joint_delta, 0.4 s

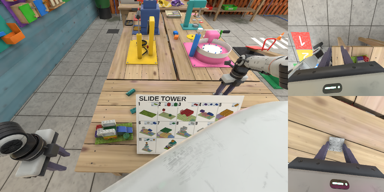R joints 60 72 -99 35 -63 62 -24, 332 -727 19, 0 0 -100, -33 -94 0, 57. L joints 56 49 -75 116 65 -89 -47, 380 200 78, 0 0 -100, 93 -36 0, 40. Torso joints 385. Base. Head -29 50. Camera 137 -37 610, 56 -31 -77, -48 -88 0

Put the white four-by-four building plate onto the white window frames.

R538546489613446489577490 L500501500501500501500500 B500500500
